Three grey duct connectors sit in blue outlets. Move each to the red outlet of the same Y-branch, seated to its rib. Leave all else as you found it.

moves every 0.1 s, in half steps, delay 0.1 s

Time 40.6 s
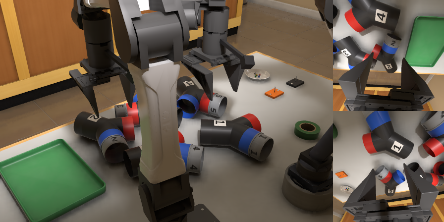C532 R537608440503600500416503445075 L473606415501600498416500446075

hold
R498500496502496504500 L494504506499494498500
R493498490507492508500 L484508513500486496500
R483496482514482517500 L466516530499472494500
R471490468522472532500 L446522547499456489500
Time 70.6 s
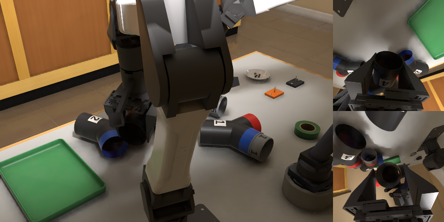C532 R508609425445571457551489415075 L485612398505599509404503527061

hold
hold
R495502498500500500460
R495502498500502500460
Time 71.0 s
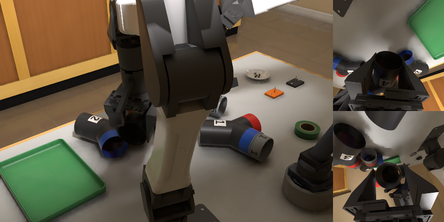C532 R508609425445571457552489415064 L485612398505599509404503527061

R497500499500502500460
R497500499500500500490
R498502496500500500490
R498500496500500500490
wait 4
R513510507501502493500 L489498492497498506500
R529520516503506485500 L479498477491496512500
R545528521506506477500 L470498466484494517500
R561536529508508468500 L461496457480490522500
R571540535515508469500 L456494451478490526500
R576544541524508473500 L451494447474490528500
R577546547532508476500
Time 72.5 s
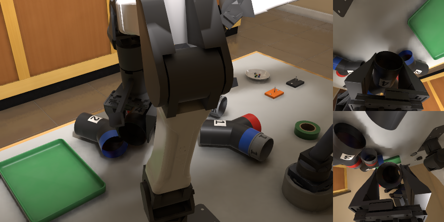C532 R508609427444572460551492414058 L485612397504600508404502526061

R578548549538506477500 L454494448476490527500
R578548551541506478500
R577548554541506480500
R575548555541504480500 L456492449
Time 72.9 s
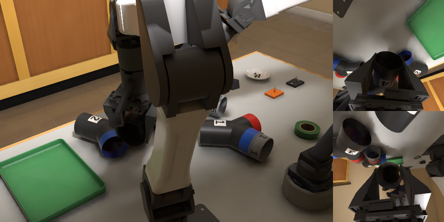C532 R509609428437572471551511415058 L484612397503600507404501526061

R572548554541506480500 L457492450477490524500
R565542545522508474500 L463494456480492522500
R552532529501508472500 L476496468485494515500
R527508508486504483500 L493496483494498506500
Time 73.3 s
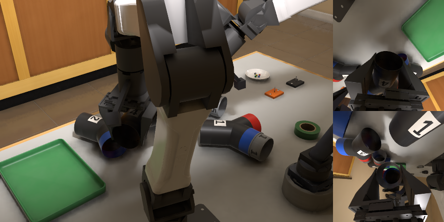C532 R515613433439578483551521416058 L481612394497600503403496524061

R503490494482500496500 L503498494497500499500
R489476488483496507500 L511500503502502495500
R484474488488496511500 L516500509506502490500
R487478493492496511500 L514500509505502493500
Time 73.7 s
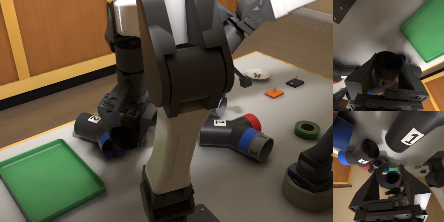C532 R517613432442578475551511415058 L482612394499600504403498525061

hold
hold
L500498504
L500498504503504501500
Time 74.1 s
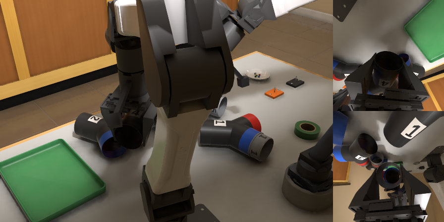C532 R515611431440575472552510415058 L484612395502600505403501525061

R500494504502498504500 L494498506503514501500
R500496509505496502500 L486500508503526501500
R499496510508494502500 L481498515504538500500
R497492511509492504500 L477498521506546499500
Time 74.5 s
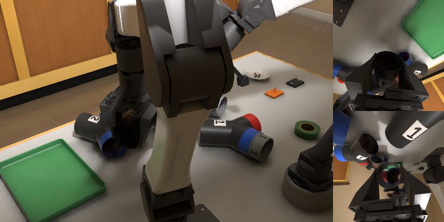C532 R516611432441576472554512417058 L482612396502600505407500537061

R496488514510490506500 L475496529507554501500
R495488516513490507500 L475496534507558501500
R495486516513490507500 L478496539509560500500
R495482516513490507500 L480494543509562500500
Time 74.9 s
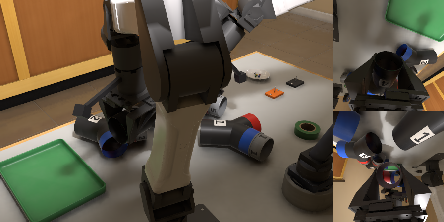C532 R515611435440576474560520422058 L477612401505600507431499572061

R496480518513490507500 L484494543510562501500
R495480516511490508500 L487492543509560500500
R493480513510490506500 L491494541507556501500
R492482511510492506500 L493494542507550501500
